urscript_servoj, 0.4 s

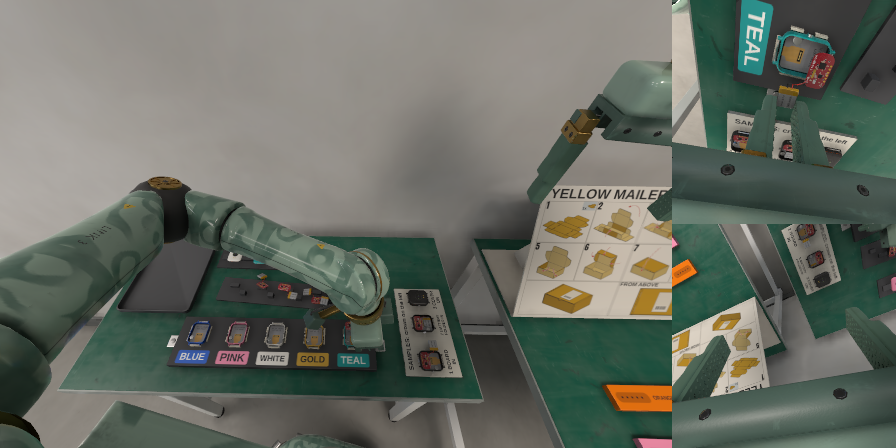R joints 129 48 -95 111 -107 124 -159, 410 -212 399, 0 0 -100, 0 100 0, 110. L joints 78 19 -103 113 84 -82 46, 346 -10 61, 5 -20 -98, 98 22 1, 16. Torso joints 329. Base. Camera 147 17 584, 66 15 -74, 22 -98 0
servoj([2.2444, 0.8371, -1.6545, 1.9327, -1.8671, 2.1656, -2.7775]) # right
rq_move(0) # right
servoj([1.3642, 0.3280, -1.7915, 1.9788, 1.4716, -1.4384, 0.8045]) # left
rq_move(219) # left
set_torso([0.329])
set_base([0.000, 0.000, 0.0000])

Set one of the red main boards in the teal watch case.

servoj([1.3550, 0.3216, -1.7985, 1.9730, 1.4524, -1.4391, 0.8152]) # left
rq_move(225) # left
set_base([0.000, 0.000, 0.0002])
